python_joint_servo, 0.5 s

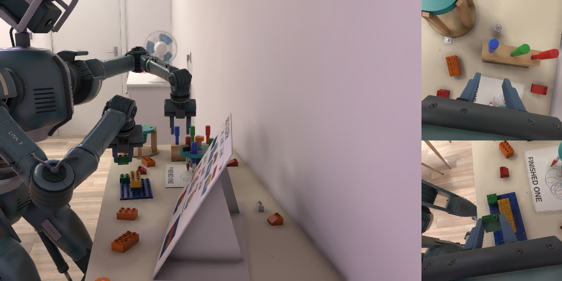R joints 55 16 -65 117 -100 84 -27, 276 85 113, -27 52 -81, 89 46 0, 31. L joints 124 75 -129 120 84 -98 -29, 347 410 132, -11 32 -94, 94 33 0, 45. Torso joints 316. Base. Camera 831 -1033 473, -24 94 -24, 97 25 2
right.servo_j([0.951, 0.277, -1.141, 2.040, -1.740, 1.461, -0.477])
right.gripper.move(0.031)
left.servo_j([2.167, 1.312, -2.254, 2.094, 1.472, -1.714, -0.509])
left.gripper.move(0.045)
torso.move(0.316)
base.move(0.000, 0.000, 0.000)

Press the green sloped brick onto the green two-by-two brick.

right.servo_j([0.926, 0.063, -1.299, 1.924, -1.934, 1.387, -0.351])
right.gripper.move(0.000)
